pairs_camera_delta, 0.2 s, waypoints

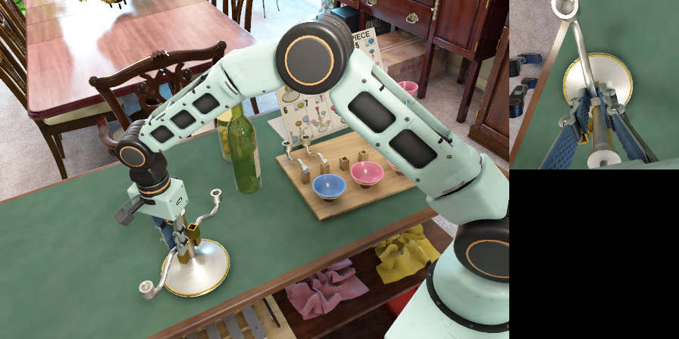R -174 167 889, 10 75 65, -92 -18 36, 16. Base. Camera 819, -10 -76 -65

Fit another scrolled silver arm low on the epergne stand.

position x=+1 y=+3 z=+3 rotation rx=+0.1 ry=+0.0 rz=+0.0 grip=-16 | base forward=+0 left=+0 turn_left=+0.0
